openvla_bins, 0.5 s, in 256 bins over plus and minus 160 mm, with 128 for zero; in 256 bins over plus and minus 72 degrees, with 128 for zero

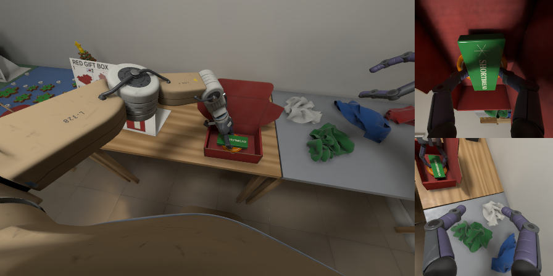R 452 -156 379, -38 -8 92, 49 -86 13, 68, tips 0 -43 146, 0 42 147. L 112 9 640, 39 59 71, 18 -81 57, 49, tips 0 33 145, 0 -33 146. Base. Head 10 55. Camera 1369, 0 -57 -82

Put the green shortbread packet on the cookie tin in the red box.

128 128 128 128 128 128 137 128 128 128 128 128 128 128 128 129 128 128 128 123 128 154 134 128 94 138 128 128 128 128 128
